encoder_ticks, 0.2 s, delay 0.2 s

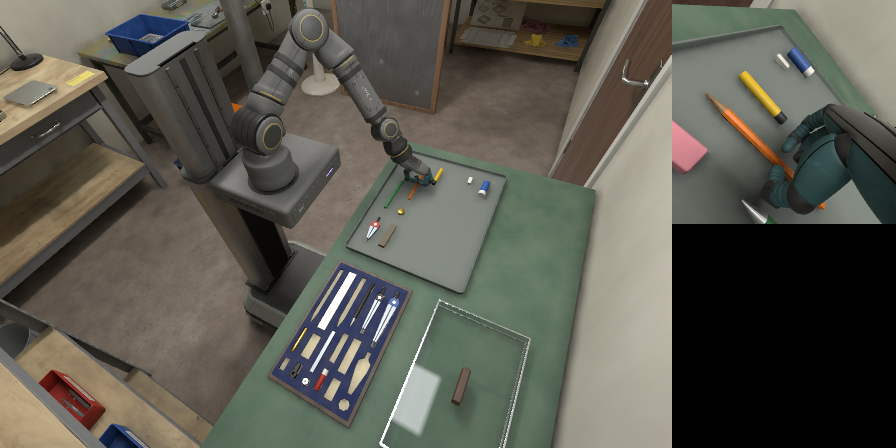R joints -83 49 -42 120 -6 -3 63, 408 244 7, 0 0 -100, 100 2 0, 9, tips 14 24 90, 15 55 91, 5 37 63. Torso joints 567. Base. Camera 628 -493 799, -37 49 -79, 87 49 -11
1102,2610,1569,3416,1985,2014,2769,9,14,24,90,15,55,91,5,37,63,567,0,0,2048

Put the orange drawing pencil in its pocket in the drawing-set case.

1106,2622,1574,3411,1989,2008,2771,9,14,25,90,15,54,91,5,37,62,567,0,0,2048
